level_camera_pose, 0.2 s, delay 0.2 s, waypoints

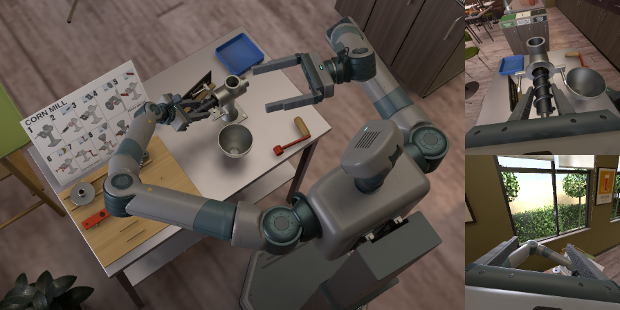R 123 1240 743, -97 9 -24, -21 27 94, 128. L -43 1748 959, 63 63 45, 58 0 -81, 47. Camera 1920, 3 91 41, 100 -4 0
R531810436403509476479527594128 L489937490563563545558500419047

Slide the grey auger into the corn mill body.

R531810435403509476479527594128 L492936491563563545558500419036
